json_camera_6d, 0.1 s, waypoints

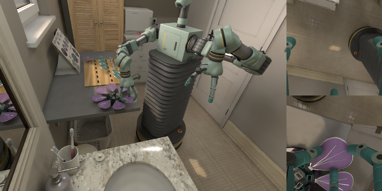R -91 14 976, 8 86 51, 9 51 -86, 52, tips 0 -32 146, 31 17 146, -30 17 146. L 287 -29 724, -9 81 58, -88 -33 33, 142, tips 0 82 147, 71 -41 147, -71 -41 147. Base. Camera 645, 9 -81 -58
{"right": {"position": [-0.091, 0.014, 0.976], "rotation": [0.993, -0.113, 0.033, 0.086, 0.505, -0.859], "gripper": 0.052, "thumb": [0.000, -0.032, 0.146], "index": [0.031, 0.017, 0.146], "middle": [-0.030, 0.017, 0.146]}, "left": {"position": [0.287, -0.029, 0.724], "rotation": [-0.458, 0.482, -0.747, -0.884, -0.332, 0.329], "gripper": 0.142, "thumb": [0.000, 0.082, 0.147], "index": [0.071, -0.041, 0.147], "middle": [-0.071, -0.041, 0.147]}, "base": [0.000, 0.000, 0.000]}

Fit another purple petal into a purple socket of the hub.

{"right": {"position": [-0.091, 0.020, 0.980], "rotation": [0.993, -0.113, 0.033, 0.086, 0.505, -0.859], "gripper": 0.038, "thumb": [0.000, -0.024, 0.143], "index": [0.017, 0.009, 0.142], "middle": [-0.016, 0.010, 0.142]}, "left": {"position": [0.287, -0.030, 0.725], "rotation": [-0.460, 0.488, -0.742, -0.884, -0.334, 0.328], "gripper": 0.142, "thumb": [0.000, 0.082, 0.147], "index": [0.071, -0.041, 0.147], "middle": [-0.071, -0.041, 0.147]}, "base": [-0.001, -0.001, 0.000]}
